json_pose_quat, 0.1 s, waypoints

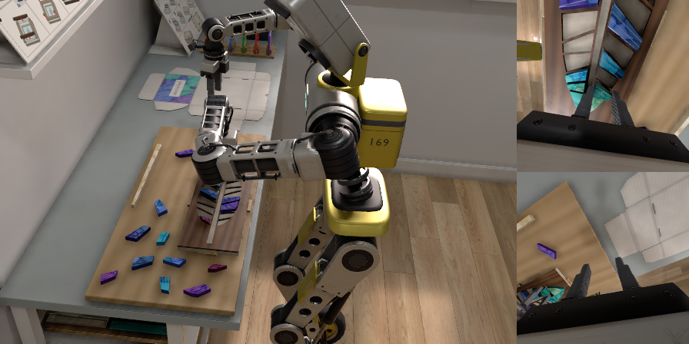R 389 -402 169, 0 0 -100, -29 -96 0, 45. L 349 -130 64, 0 1 -100, 100 -4 0, 31. Base. Camera 180 1257 1097, 3 -80 -60, -100 -6 3
{"right": {"position": [0.389, -0.402, 0.169], "rotation": [0.001, -0.989, 0.146, 0.000], "gripper": 0.045}, "left": {"position": [0.349, -0.130, 0.064], "rotation": [0.004, -0.721, -0.693, -0.001], "gripper": 0.031}, "base": [0.000, 0.000, 0.000]}

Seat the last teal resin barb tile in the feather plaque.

{"right": {"position": [0.389, -0.401, 0.170], "rotation": [0.001, -0.990, 0.141, 0.000]}, "left": {"position": [0.348, -0.131, 0.052], "gripper": 0.028}, "base": [0.000, 0.000, 0.001]}
